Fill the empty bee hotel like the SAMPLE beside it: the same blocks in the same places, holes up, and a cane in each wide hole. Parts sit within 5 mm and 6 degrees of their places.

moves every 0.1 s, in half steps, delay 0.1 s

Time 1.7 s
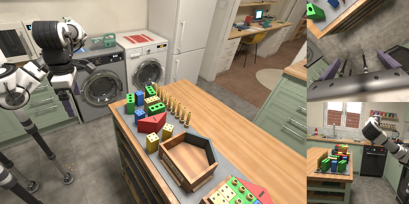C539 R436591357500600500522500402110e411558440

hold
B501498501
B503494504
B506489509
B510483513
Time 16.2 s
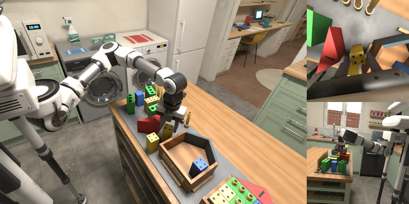C539 R523631366500600500591500459051e455573427

hold
hold
hold
R500488500
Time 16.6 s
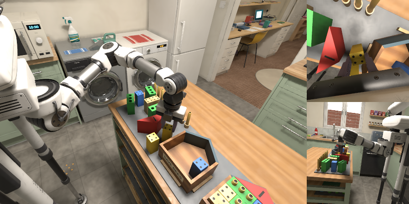C539 R523631366500600500591500459038e455573427

R500466500
R502434499
R502402499
R511392488500504500500
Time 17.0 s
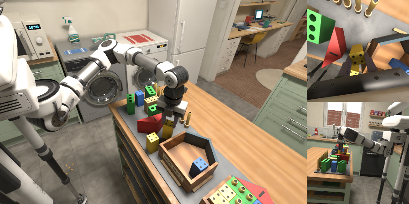C539 R523619366500600500591500459038e455568425

R525400472500512500500
R548428446500524500500
R570458422500536500500
R582482406500542500500
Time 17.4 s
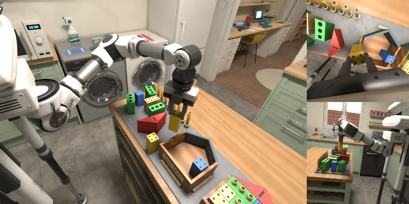C539 R531603356500600500584500446038e465562415

R588496398500544500500
R587502400499544498500
R582502406499542498500
R569502423499534498500
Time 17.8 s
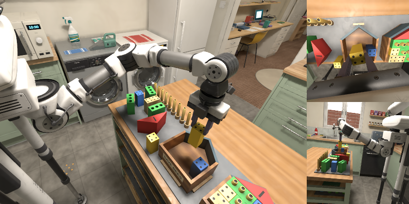C539 R549602336499600499564500423038e483565395

R548502446501524498500
R529506470501514498500
R514514490499506498500
R504518499
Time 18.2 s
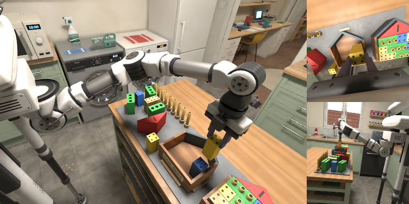C539 R556604329500600500554500416038e489567386

R500516500
R500510500
hold
hold
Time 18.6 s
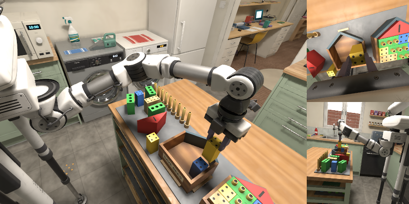C539 R556606329500600500554500416038e489568386

hold
R498508501
R496518501
R496524499
R498526499
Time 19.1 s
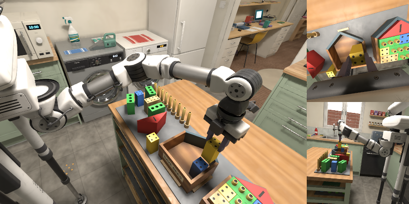C539 R555608329500600500554500416038e489569388

R498536499
R500546500
R499558498
R501564498
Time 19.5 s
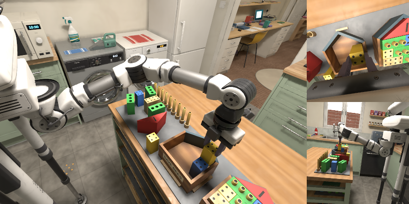C539 R555616329500600500554500416038e489573390

R501558496
R501546498
R499528498
R500514500
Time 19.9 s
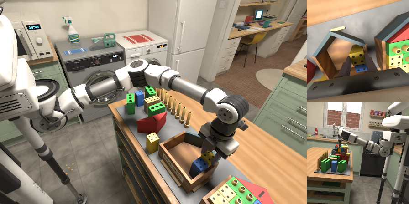C539 R555627328500600500554500416038e490578391

hold
R500500500
hold
hold
R500500500500500500525
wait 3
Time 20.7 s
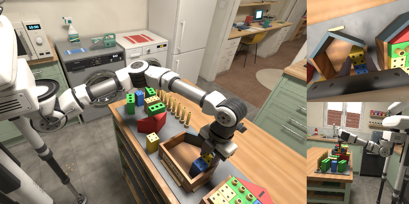C539 R555628328500600500554500416038e490578391

hold
hold
hold
hold
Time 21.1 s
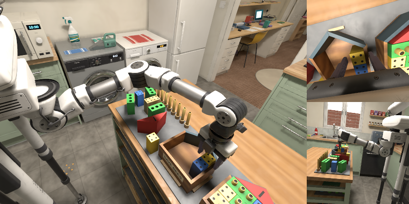C539 R555628328500600500554500416063e490578391

R500492500
R500474500
R495462506
R486464515500502500500
R467476535500504500500
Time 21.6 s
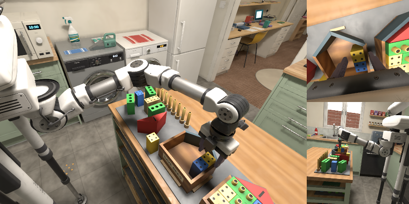C539 R555623328500600500554500416063e489575392

R447488558500504500500
R430496578500506500500
R419500590501506502500
R413500593501508502500e418492596
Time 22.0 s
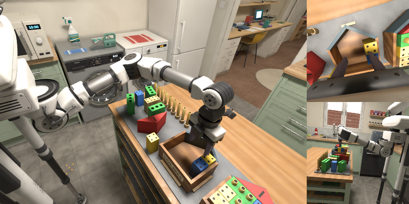C539 R543621341501600500551499414063e478574408

R411500594501508502500
R411500594500508500500
R411500594500506500500
R415500591501506502500
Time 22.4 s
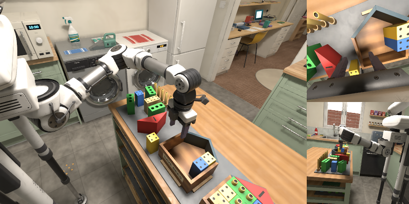C539 R525621359501600500546499411063e459574425

R419500585501506502500
R434504572501506502500
R453508552
R473514529
